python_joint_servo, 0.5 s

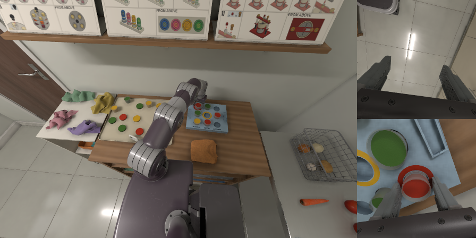R joints 113 76 10 43 0 45 0, -166 -716 54, -4 -10 -99, 92 -39 0, 59. L joints 43 18 30 101 0 30 -43, 321 431 192, 0 0 -100, 0 100 0, 94. Torso joints 807. Base. Head -86 57. Camera -56 -71 840, 4 -54 -84, -100 -7 0
right.servo_j([1.975, 1.323, 0.169, 0.749, -0.002, 0.794, -0.005])
right.gripper.move(0.059)
left.servo_j([0.750, 0.318, 0.525, 1.770, 0.000, 0.530, -0.750])
left.gripper.move(0.094)
torso.move(0.807)
base.move(0.000, 0.000, 0.000)
head.move(-1.499, 1.000)

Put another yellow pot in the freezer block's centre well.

right.servo_j([1.962, 1.223, 0.193, 0.820, -0.002, 0.799, -0.005])
right.gripper.move(0.057)
left.servo_j([0.750, 0.319, 0.525, 1.769, 0.000, 0.530, -0.750])
head.move(-1.498, 1.000)
